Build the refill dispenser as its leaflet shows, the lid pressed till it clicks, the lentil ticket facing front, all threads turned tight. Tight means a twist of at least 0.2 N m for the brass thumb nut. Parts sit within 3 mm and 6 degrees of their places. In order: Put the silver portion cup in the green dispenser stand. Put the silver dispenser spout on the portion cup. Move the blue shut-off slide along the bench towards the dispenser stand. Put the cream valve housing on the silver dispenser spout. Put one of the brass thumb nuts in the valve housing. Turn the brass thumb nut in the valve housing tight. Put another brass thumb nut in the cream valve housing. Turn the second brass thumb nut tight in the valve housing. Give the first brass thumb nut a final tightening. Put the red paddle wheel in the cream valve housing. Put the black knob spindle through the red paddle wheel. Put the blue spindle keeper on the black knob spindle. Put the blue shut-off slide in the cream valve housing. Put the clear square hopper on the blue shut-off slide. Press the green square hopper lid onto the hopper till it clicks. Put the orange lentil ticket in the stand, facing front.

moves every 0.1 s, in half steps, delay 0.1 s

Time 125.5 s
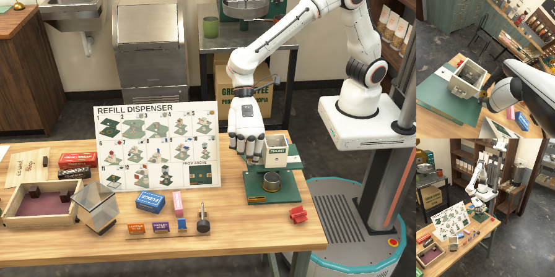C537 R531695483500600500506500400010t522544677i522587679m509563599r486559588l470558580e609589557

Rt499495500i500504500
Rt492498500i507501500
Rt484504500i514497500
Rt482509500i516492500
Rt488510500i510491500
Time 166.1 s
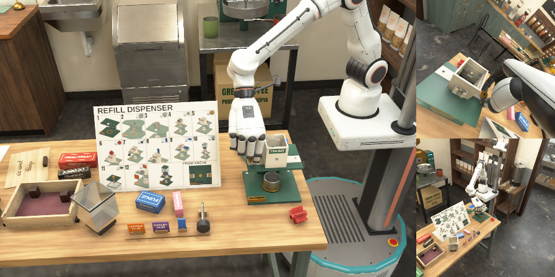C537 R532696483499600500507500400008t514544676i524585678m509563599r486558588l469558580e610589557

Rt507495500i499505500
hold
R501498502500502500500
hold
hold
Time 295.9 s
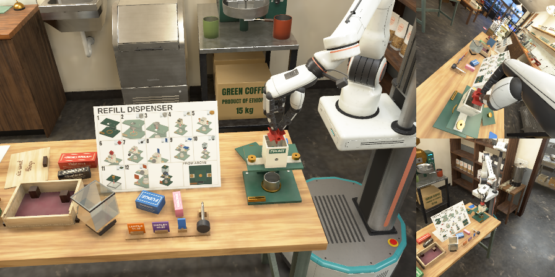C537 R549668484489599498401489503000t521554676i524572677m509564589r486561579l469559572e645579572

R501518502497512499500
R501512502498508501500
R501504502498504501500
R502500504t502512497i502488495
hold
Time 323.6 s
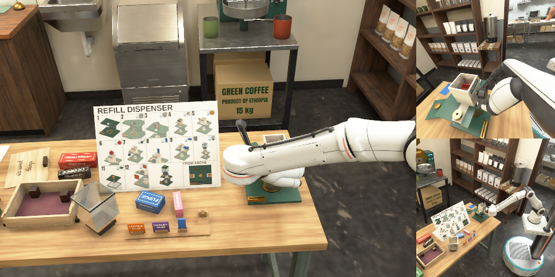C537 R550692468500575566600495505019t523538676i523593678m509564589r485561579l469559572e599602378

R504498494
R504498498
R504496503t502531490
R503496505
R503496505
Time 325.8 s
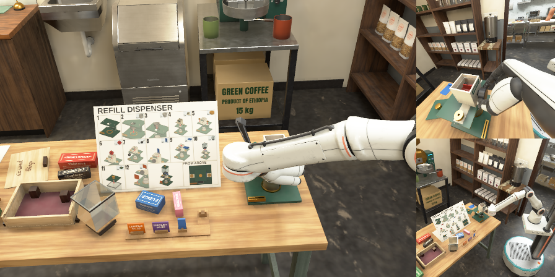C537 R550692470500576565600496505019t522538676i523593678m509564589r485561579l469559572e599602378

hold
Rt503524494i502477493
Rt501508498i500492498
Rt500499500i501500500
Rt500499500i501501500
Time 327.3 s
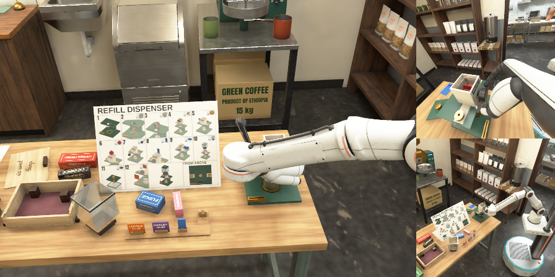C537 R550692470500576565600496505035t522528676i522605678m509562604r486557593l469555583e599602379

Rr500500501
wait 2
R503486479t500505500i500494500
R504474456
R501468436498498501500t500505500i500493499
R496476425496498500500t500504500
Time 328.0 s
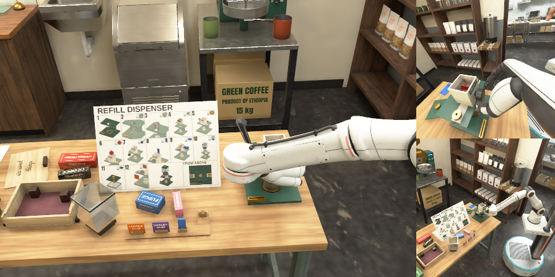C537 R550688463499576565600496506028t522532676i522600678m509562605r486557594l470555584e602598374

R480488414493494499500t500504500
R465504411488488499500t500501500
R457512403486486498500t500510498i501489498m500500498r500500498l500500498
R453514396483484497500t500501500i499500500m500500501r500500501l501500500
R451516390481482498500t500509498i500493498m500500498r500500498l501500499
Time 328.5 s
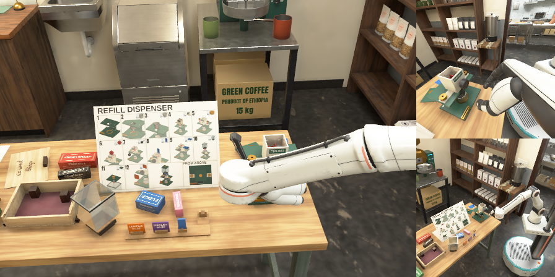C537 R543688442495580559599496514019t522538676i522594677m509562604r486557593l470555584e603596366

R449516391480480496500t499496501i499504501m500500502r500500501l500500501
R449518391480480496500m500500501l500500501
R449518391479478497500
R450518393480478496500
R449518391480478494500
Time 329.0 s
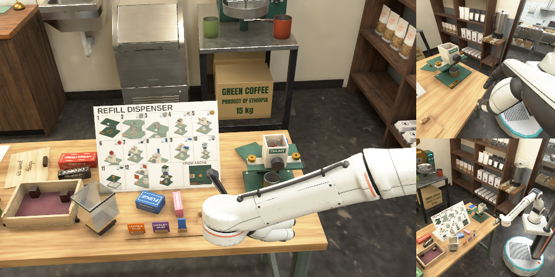C537 R527694408489590542594495534021t521537677i522596678m509562605r486557594l470555585e598598355

R450522393481478493500
R448520394481478493500
R447522392481478493500
R447524397483478492500
R453526405484480494500
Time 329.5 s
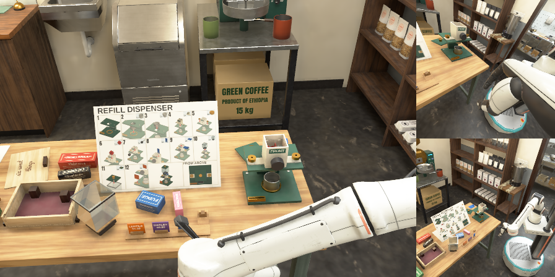C537 R514699380490596527586495551021t521537677i522596678m509562605r486557594l470555585e592603347

R459524418487484495500
R468522437489488496500
R477520456493492499500
R489512476
hold
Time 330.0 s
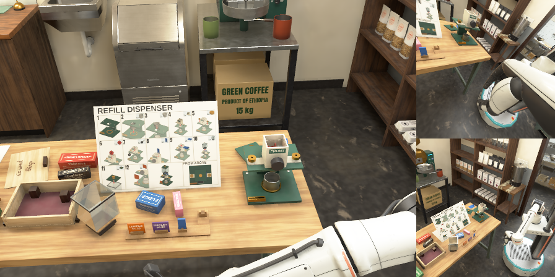C537 R504706359493598517578495562021t521537677i522596678m509562605r486557594l470555585e583613339

R502498504498498501500
hold
hold
hold
B501505493
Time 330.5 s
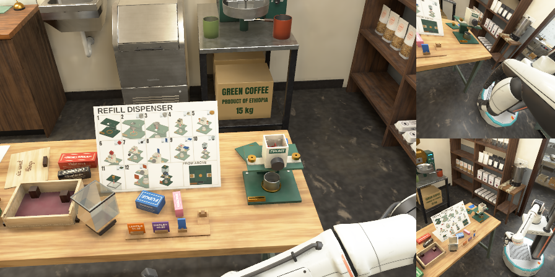C537 R504706359492598516578496563021t521537677i522596678m509562605r486557594l470555585e584613339

B503514481
R500500500 B506525468
B509534457
R500500500 B511542447
B514549437
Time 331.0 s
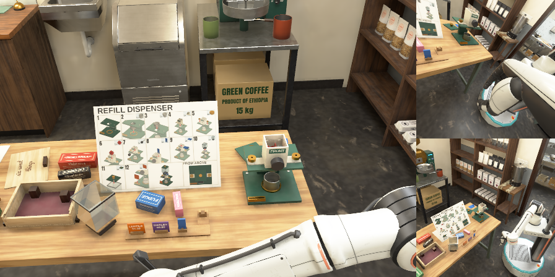C537 R497706368493598517583496556021t521537677i522596678m509562605r486557594l470555585e575613342

B515553431
B516556426
B517558424
B517557425
B516555427
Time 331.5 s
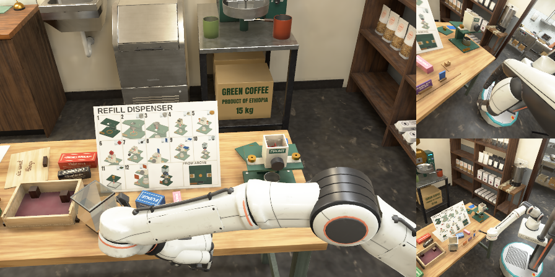C537 R481706404498598518595496530021t521537677i522596678m509562605r486557594l470555585e546613358

B514550433
B512544442
B510537452
B507528464
B504517477
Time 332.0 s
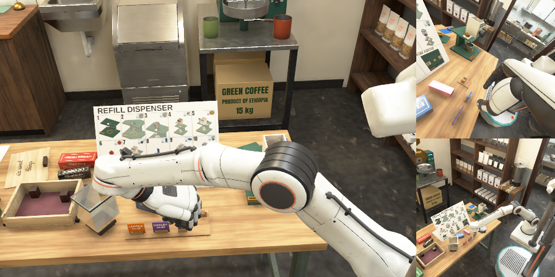C537 R476706431502598517599496509021t521537677i522596678m509562605r486557594l470555585e533613371

B502507489
hold
hold
hold
hold
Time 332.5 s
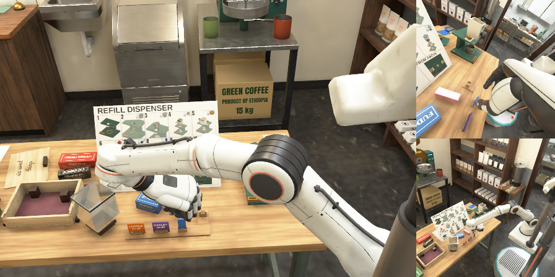C537 R477706437503598517600496505021t521537677i522596678m509562605r486557594l470555585e530613375

hold
hold
R498496496
R495496494
hold
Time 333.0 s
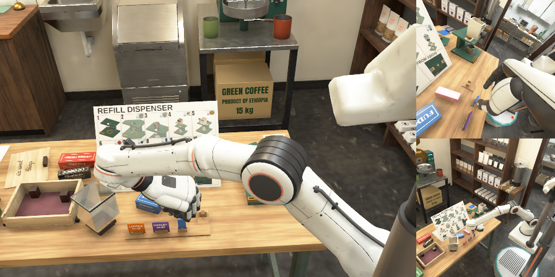C537 R476706436503598517600496505021t521537677i522596678m509562605r486557594l470555585e529613374

R501498497
hold
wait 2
R500518500501500502500
R499536503
R500544504
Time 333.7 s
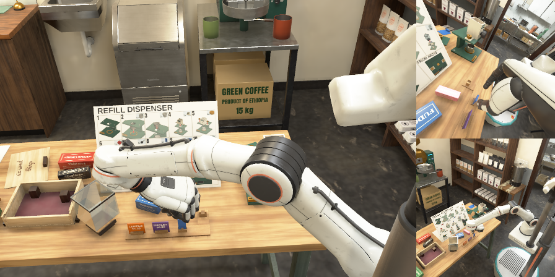C537 R475707436502598518600497505021t521537677i522596678m509562605r486557594l470555585e529614374

R501536506
R504528503
R503518501
hold
hold
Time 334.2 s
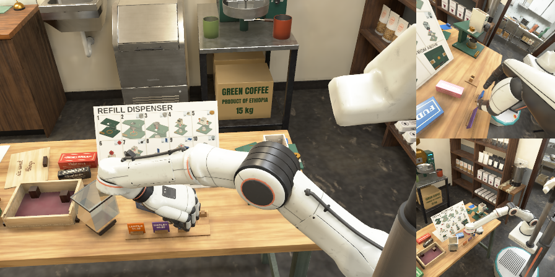C537 R475717438502598518600497505021t521537677i522596678m509562605r486557594l470555585e527618376

R502498499
hold
Rt501504500i500498500
Rt501506500i500496500
hold
Rt500504500i500496500
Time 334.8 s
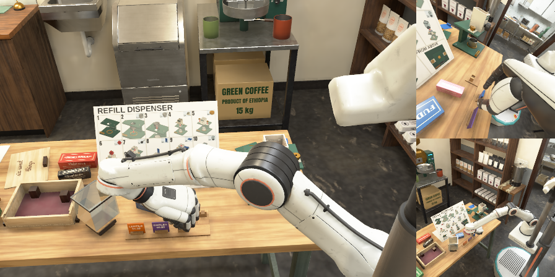C537 R475717438502598518600497505015t522541677i522593678m509562605r486557594l470555585e527618376

Rt500504500i500496500
Ri500496500
Rt499504500i500496500
Rt499504500i500495500
Rt500503499i500497499
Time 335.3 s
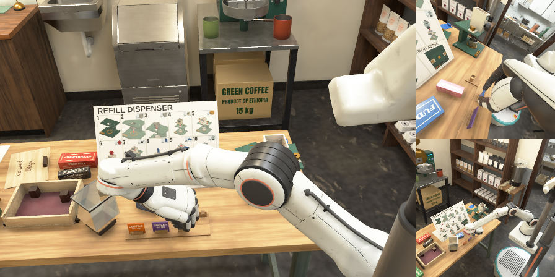C537 R475717438502598518600497505008t521546677i522589678m509562605r486557594l470555585e527618376

R504498498t501509497i501491497m500500497r500501497l500501497
Rt502515495i502485495m500499495r500500496l501501496
Rt502517495i502485495m500500495r500500496
R502498499t502517495i503484495m500500495r500500496l501501496
Rm500500496r500500496
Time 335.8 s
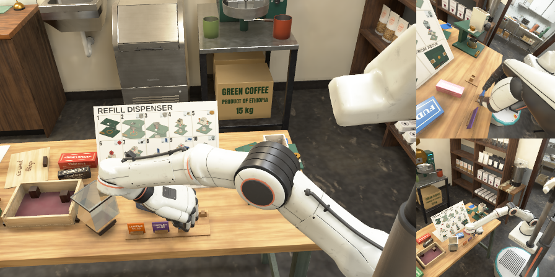C537 R475717438502598518600497505006t521547676i522587678m509562600r486557590l470556581e527618376

Rm500500496r500501496l500501497
Rm500500496r500501496l500501497
Rm500500496r500501496l500501497
R502494499m500500496r499501496l500501497
R502474499m500501496r499501497l500501497
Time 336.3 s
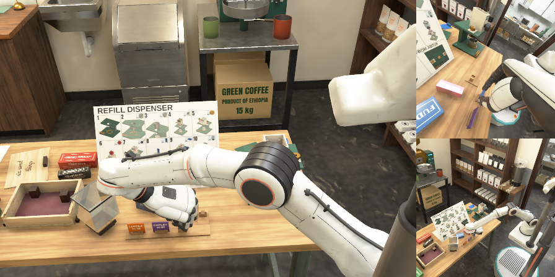C537 R475717438502598518600497505006t521547676i523587678m509562593r486558583l469558575e527618376

R502452504
R497438521i502484495m500502498r500502498
R495436542
R498436556
R505436562
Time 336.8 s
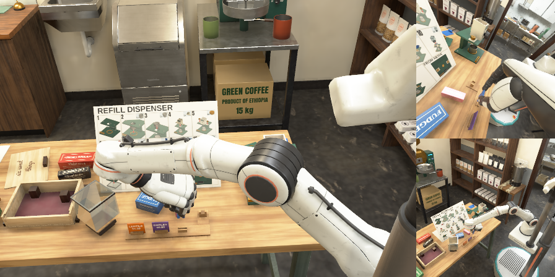C537 R474705443502598518600497505007t521547676i522587678m510564589r486560580l469559572e528616377

R518430571
R529428581
R544428590
R556432591
R567436592
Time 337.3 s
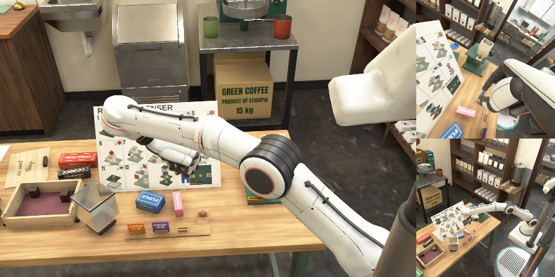C537 R481685465502599517600497505007t521547676i522587678m510564589r486560580l469559572e532621388

R577440590
R586448584
R592454578
R599458575
R605464568
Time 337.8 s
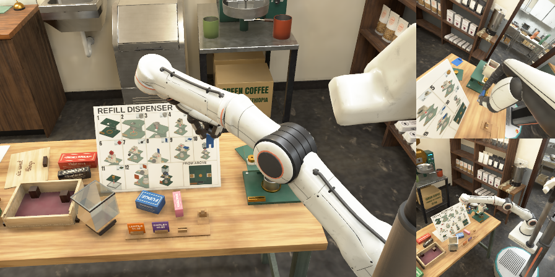C537 R503671489502599517600497505007t521547676i522587678m510564589r486560580l469559572e542619398

R610476556t503516495
R613484544
R606492528503500501500
R591500510
R572506497
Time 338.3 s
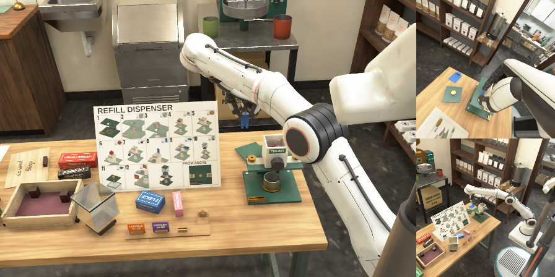C537 R529666502501599517600498505007t522547676i522587678m510564589r486560580l469559572e554610398

R554510488
R546514481
R544516475
R537516471
R529514473
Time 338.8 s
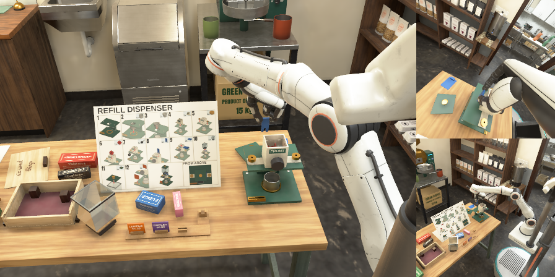C537 R545670499501598518600498506007t523547676i522587678m510564589r486560580l469559572e564598390

R517508481
R510504489
hold
hold
R503498496
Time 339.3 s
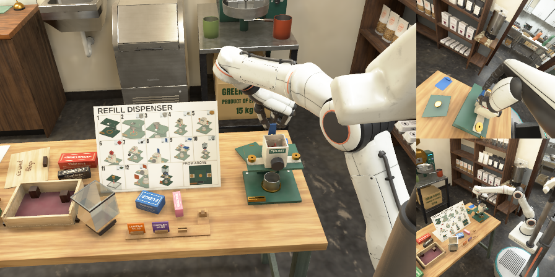C537 R548673496501598518600498505007t523547676i522587678m510564589r486560580l469559572e566596388

hold
hold
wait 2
R503502492497500499500
R504506485
R505504487497500499500
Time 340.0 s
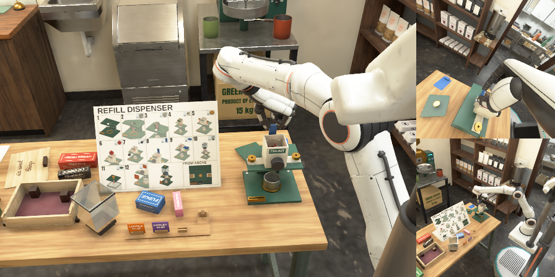C537 R548674494502599517600497505007t523547676i522587678m510564589r486560580l469559572e566596388

hold
hold
hold
hold
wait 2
R502500499
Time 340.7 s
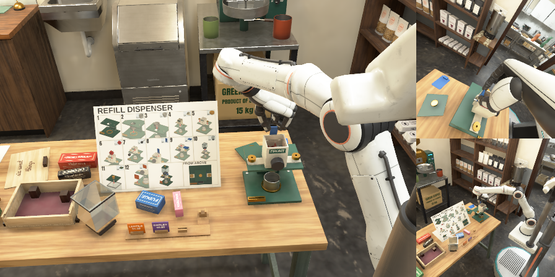C537 R549674493502599516600497505007t523547676i522587678m510564589r486560580l469559572e566596388

R502502499
R504504498
R504506498
R504506498
R502506499
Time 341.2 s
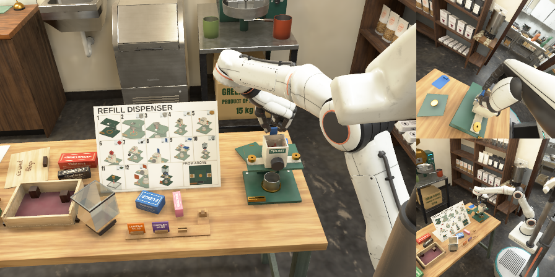C537 R549675494503599516600497505007t523547676i522587678m510564589r486560580l469559572e566596388

R501504497
R501504497
R503504496
R504498498
hold
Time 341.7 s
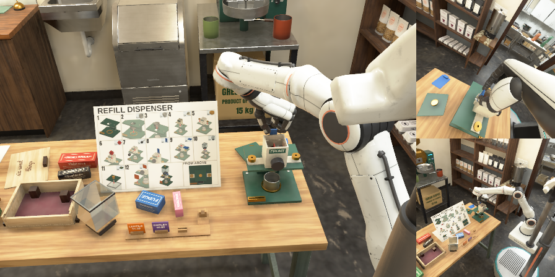C537 R549676494502599516600497505007t523548676i522587678m510564589r486560580l469559572e566596388

hold
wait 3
Rt501511497i502488497
Rt500503499i500497499
Rt500499500i500501500
Rt500499500
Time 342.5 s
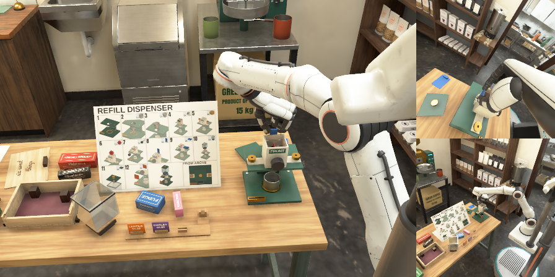C537 R549676494502599516600497505008t523547676i522588678m510564589r486560580l469559572e566596389

Rt500498500i500501500
Rt500497500i500502500
Rt500493500i500505499m500500503r500499502l500499502
Rt499492501i499505500m500497506r500499505l501498505
Rt499493500i499503500m499498510r500499505l501496506
Rt498494500m499500506r500498509l501498507
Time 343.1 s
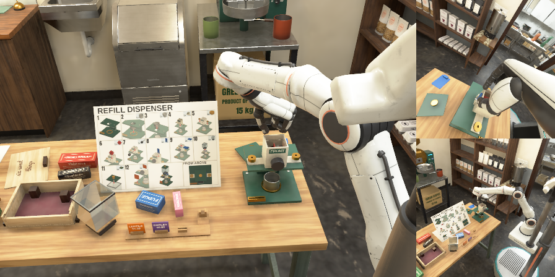C537 R549676494502599516600497505017t522540676i522595678m510562594r486559584l469557576e566596388

Rt499496500m500501506
Rt499497501m500500503r500499506l500501504
Rm500500503l500500503
Rt499498501m500500503r500500502
Rt499499501m500500503
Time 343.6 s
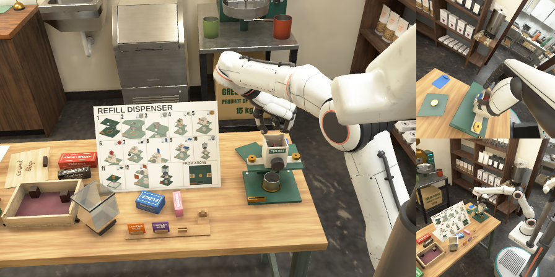C537 R549676494502599516600497505021t521537676i522595678m509562601r486557593l469556583e566596389

Rm500500503l501500501
R503496496
R503476496t499499500
R503456496
R501450497t501502499
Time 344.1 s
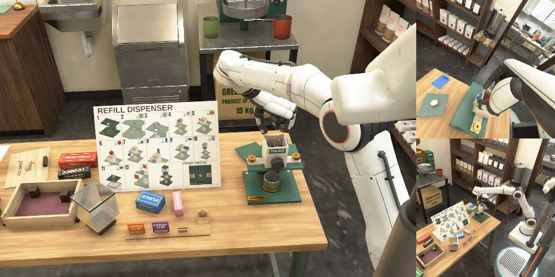C537 R549673494502599516600497505021t521536677i522595678m509562605r486557594l470556585e566595388

R502456499
R504472498
R504484498
hold
hold
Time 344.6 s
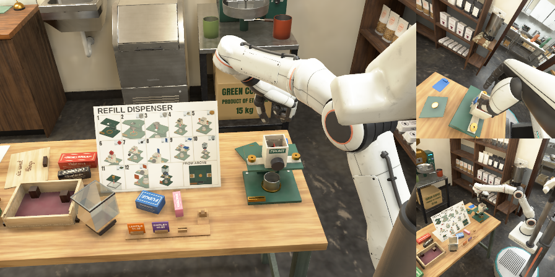C537 R549665494502599516600497505019t521538676i522595678m509562605r486557594l470556585e567595387

hold
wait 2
R511488508503490501500t500495500i500504500
R521478521503478501500i500505500
R532480531503466501500
R538492538504456503500
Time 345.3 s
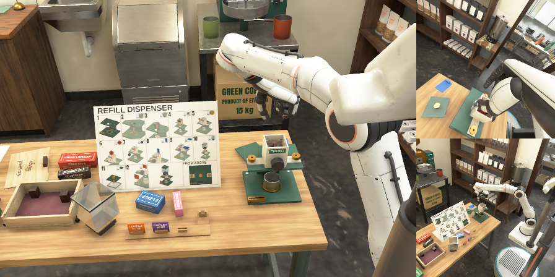C537 R551662497500599517599497516026t521534676i522599678m509562605r486557594l470556585e570592384

R541500540506448504500
R541504540506446504500
R541510540506444504500
R540514543507444506500
R540516543506444508500
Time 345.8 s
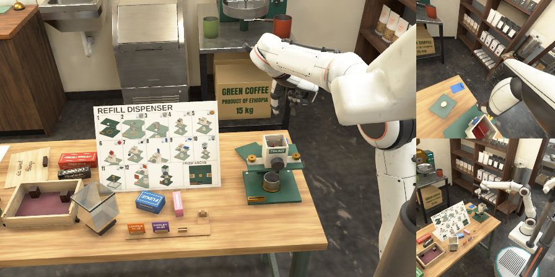C537 R560664508491598517582498557027t521533676i522600678m509562605r486557594l470556585e579587378

R539518541505444506500
R537520542505450506500
R534522539506456508500
R535526541506458508500
R535530541505464506500
